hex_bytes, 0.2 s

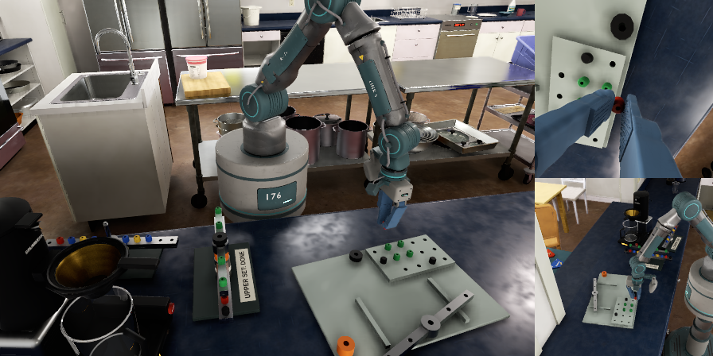R 317 620 788, 1 100 0, -26 0 96, 13. Base. Camera 720, -1 52 86, 100 1 0

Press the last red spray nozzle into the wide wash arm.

AAD89573F7FE802849FFF800800800
